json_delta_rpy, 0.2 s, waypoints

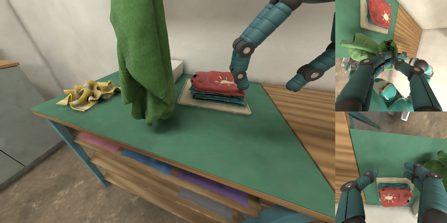R 407 14 189, 8 3 -100, -38 93 -1, 56, tips 0 -37 145, 12 36 147, -12 36 147. L 380 267 424, 40 -58 -71, 27 -66 70, 0, tips 0 6 146, 12 -4 148, -12 -6 147. Base. Head 34 37. Camera 180 49 254, 66 45 -60, 57 -82 0

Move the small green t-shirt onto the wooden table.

{"right": {"position": {"x": 0.3, "y": -0.1, "z": -0.8}, "rotation": {"roll": 0.4, "pitch": -0.3, "yaw": 0.0}, "grip": 0.44, "thumb": {"thumb_x": 0.0, "thumb_y": -1.0, "thumb_z": 0.0}, "index": {"index_x": 0.0, "index_y": 0.2, "index_z": 0.1}, "middle": {"middle_x": 0.0, "middle_y": 0.0, "middle_z": 0.1}}, "left": {"position": {"x": 5.7, "y": -8.2, "z": 30.0}, "rotation": {"roll": -4.0, "pitch": -3.5, "yaw": -1.4}, "thumb": {"thumb_x": 0.0, "thumb_y": -29.1, "thumb_z": -18.5}, "index": {"index_x": 0.0, "index_y": 23.9, "index_z": -13.8}, "middle": {"middle_x": 0.0, "middle_y": 23.0, "middle_z": -12.7}}, "base": {"forward": 0.4, "left": 0.2, "turn_left": 0.0}, "head": {"pan": 0.4, "tilt": -0.3}}
